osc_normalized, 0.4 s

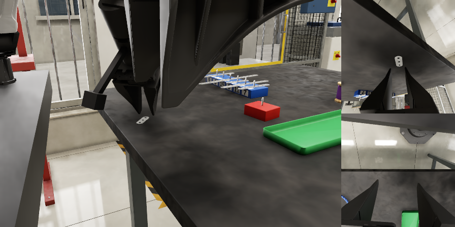R 279 -239 136, 0 2 -100, 0 100 2, 75. L 339 26 21, 36 43 -83, -77 63 -1, 26. Camera 216 -453 186, 32 89 -34, 94 -34 -2

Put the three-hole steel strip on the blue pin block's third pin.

[0.000, 0.000, 0.000, 0.000, 0.000, 0.000, -1.00, -0.014, 0.018, -0.046, 0.012, 0.009, 0.001, 0.32]
